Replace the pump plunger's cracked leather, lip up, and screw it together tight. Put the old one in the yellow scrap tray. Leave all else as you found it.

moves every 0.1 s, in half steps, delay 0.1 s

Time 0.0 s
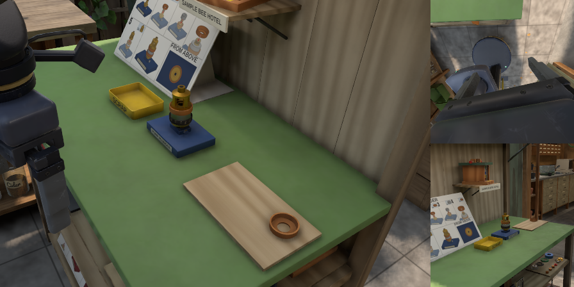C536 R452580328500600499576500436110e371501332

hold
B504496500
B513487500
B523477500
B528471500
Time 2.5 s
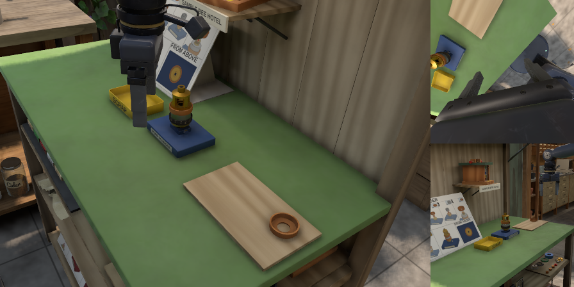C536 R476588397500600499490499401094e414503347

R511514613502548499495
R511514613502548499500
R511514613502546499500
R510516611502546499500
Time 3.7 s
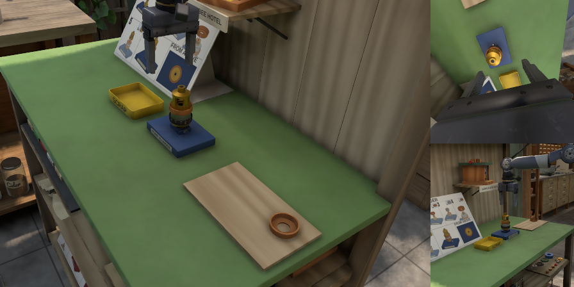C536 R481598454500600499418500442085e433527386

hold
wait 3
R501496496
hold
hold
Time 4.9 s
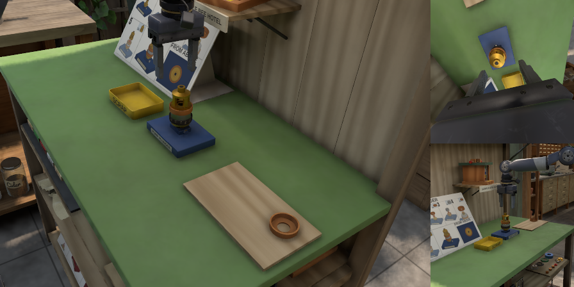C536 R484603456500600499418500442070e435530388

R514564503
R506560498
R499546498
R499530498
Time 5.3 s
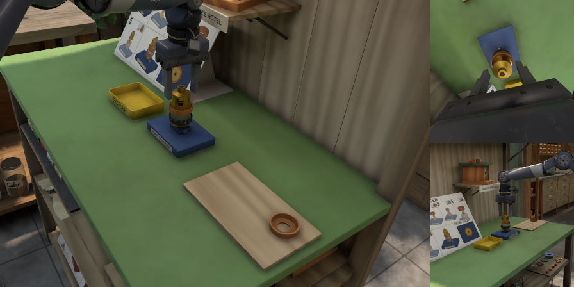C536 R487617457500600499418499442060e439535391

R499514498
hold
hold
R499498498502500499460
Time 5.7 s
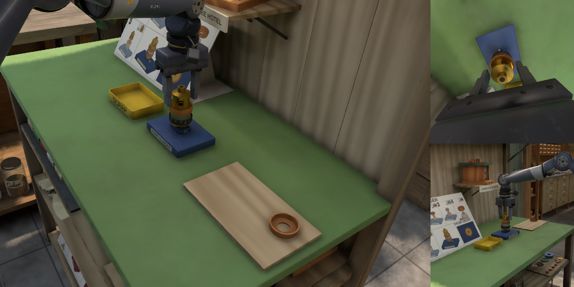C536 R487620457500600499418500442060e439537392

R499498498502500499460
R499498496500500500460
R499498496500500500460
R499498498500500500460
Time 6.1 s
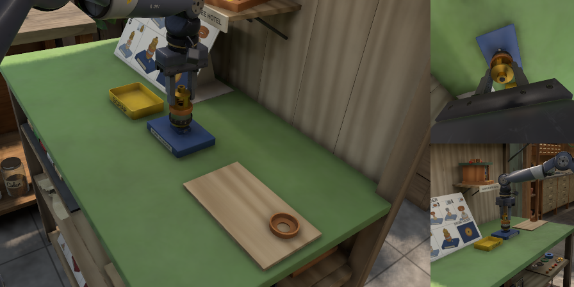C536 R487620457500600500418500442043e439536392

R499498498500500500490
R499498498500500500490
R499498498500500500490
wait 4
R499500498500454500500
R501500497500406500500
R501500497500388500500
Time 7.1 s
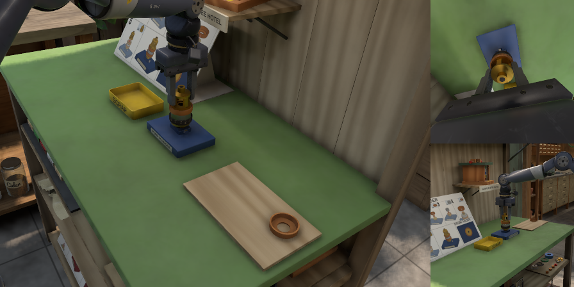C536 R487620457500600500434500425043e439536392

R501500497500388500500
R501502497500388500500
R501502497500390500500
R501502497500388500500
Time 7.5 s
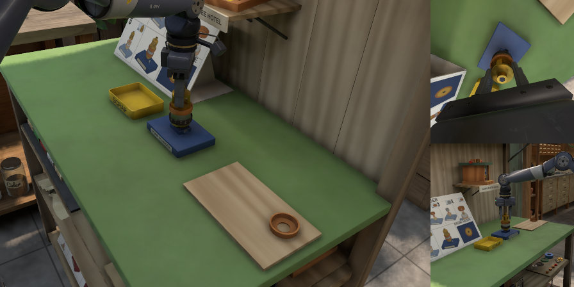C536 R487620457500600500512500401043e439536392

R501502497501388502500
R501502497501388502500
R501502497500388500500
R499502498502388499500
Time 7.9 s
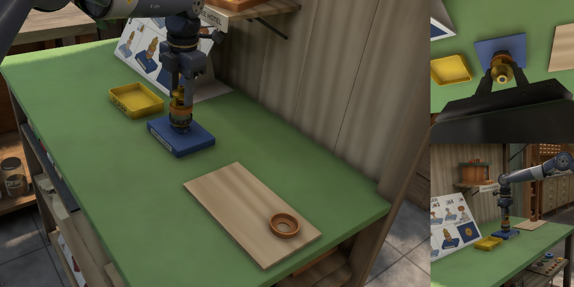C536 R487620457500600499582499443043e439537392

R499502498503386501500
R499502498501388502500
R499502498500388500500
R499502498500388500500
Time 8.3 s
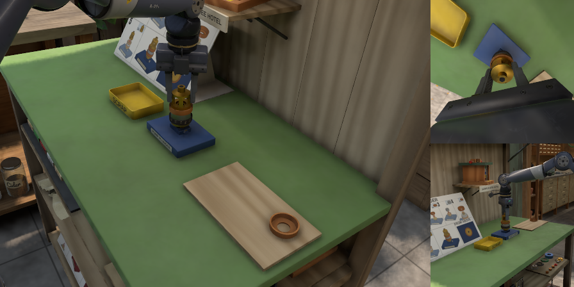C536 R487620457500600500597500523043e439536392

R499502498500388500500
R499502498500390500500
R499502498500396500500
R499502498500434500500
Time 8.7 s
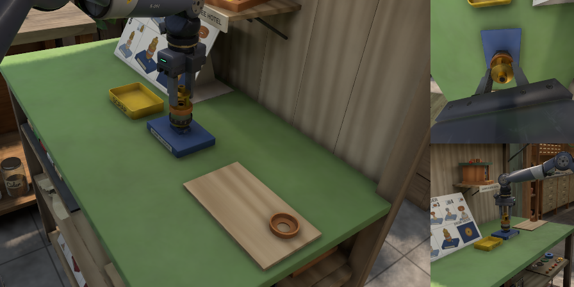C536 R487620457500600500556500583043e439536392

R499502498500476500500
hold
hold
R499502498500502500510
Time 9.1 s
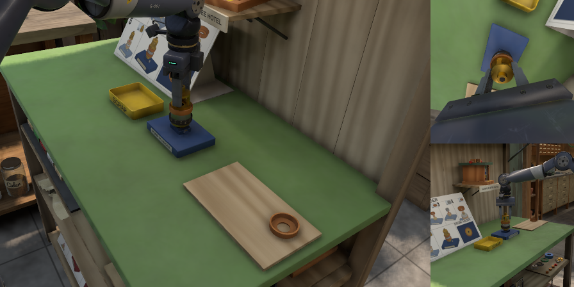C536 R487620457500600500529500596043e439536392

hold
hold
hold
R499498496500508500500
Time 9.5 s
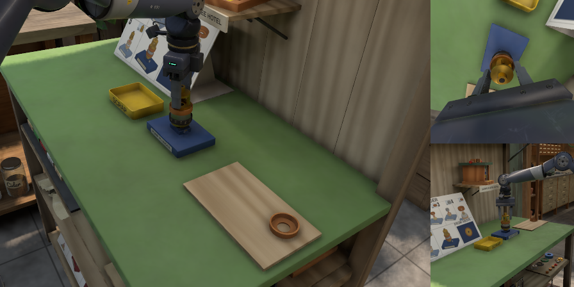C536 R487620457500600500530500595053e439536392

R501498496500546500500
R501498497500588500500
R501498497500608500500
R499498496500612500500
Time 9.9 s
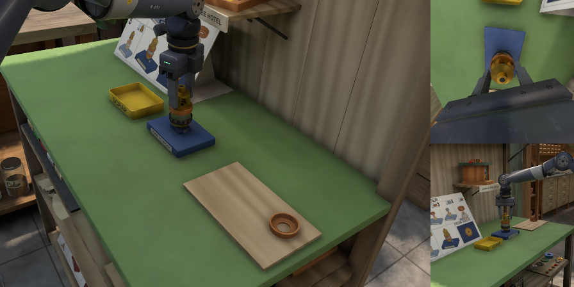C536 R487620457500600500568500573053e439536392

R499498496500612500500
R499498498500612500500
R499498498500612500500
R499498498500610500500
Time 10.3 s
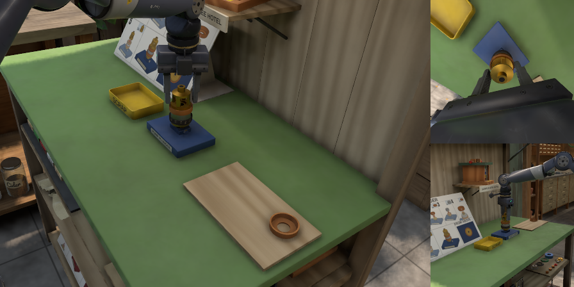C536 R487620457500600500600500497053e439536392

R499498498500612500500
R499500498500612500500
R499500498500610500500
R499498498500610500500
